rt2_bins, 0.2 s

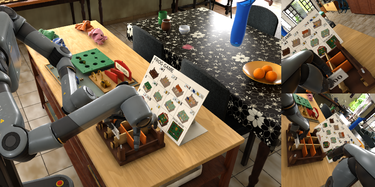R 536 -427 282, -1 1 -100, 56 83 0, 96, tips 17 -13 122, 29 106 123, 6 107 125, -18 107 121. L 473 -209 154, 2 1 -100, -97 -23 -2, 1, tips 17 -40 123, 24 -57 124, 6 -57 124, -14 -43 56. Base. Camera 327 -1125 983, 23 78 -58, 96 -29 -1

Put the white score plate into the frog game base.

0 128 128 128 128 128 128 0 128 128 128 128 128 128 128 128 128 128 128 128 125 112 110 128 128 128 254 128 128 128 128 128 128 128 128 128 128 128 128 128 128 128
